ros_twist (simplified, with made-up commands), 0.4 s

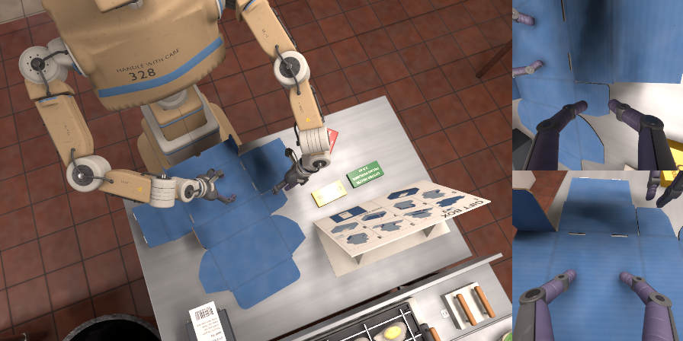R 421 20 838, 0 59 -81, 100 0 0, 65, tips 0 -41 146, 0 41 146. L 528 175 857, 0 -42 -91, 0 91 -42, 30, tips 0 24 146, 0 -23 146. Base. Camera 777 -81 2081, -27 16 -95, 48 88 1

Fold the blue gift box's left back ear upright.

right_twist: {linear: {x: 0.000, y: 0.000, z: 0.000}, angular: {x: 0.00, y: 0.00, z: 0.00}}
right_gripper: {position: 0.083}
right_thumb: {thumb_x: 0.000, thumb_y: 0.000, thumb_z: 0.000}
right_index: {index_x: 0.000, index_y: 0.000, index_z: 0.000}
left_twist: {linear: {x: -0.001, y: -0.013, z: -0.038}, angular: {x: 0.00, y: 0.00, z: 0.02}}
left_gripper: {position: 0.031}
left_thumb: {thumb_x: 0.000, thumb_y: 0.000, thumb_z: 0.000}
left_index: {index_x: 0.000, index_y: 0.000, index_z: 0.000}
cmd_vel: {linear: {x: 0.000, y: 0.000}, angular: {z: 0.000}}
